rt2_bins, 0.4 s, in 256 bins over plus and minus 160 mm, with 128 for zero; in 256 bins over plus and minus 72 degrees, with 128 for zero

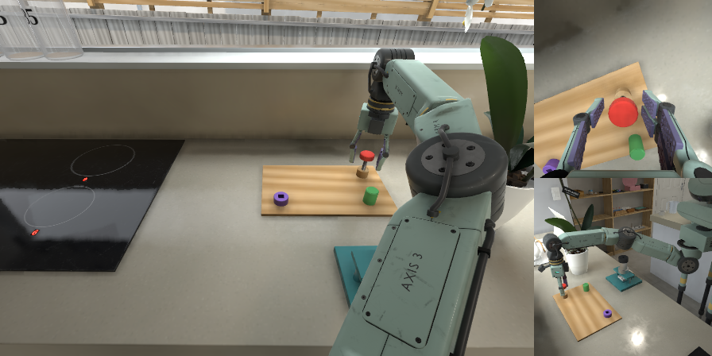R 893 -77 64, 0 0 -100, -11 -99 0, 60. Base. Head 16 37. Camera 239 24 454, 77 22 -61, 27 -96 0

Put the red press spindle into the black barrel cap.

0 128 128 128 128 128 128 213 128 128 128 128 128
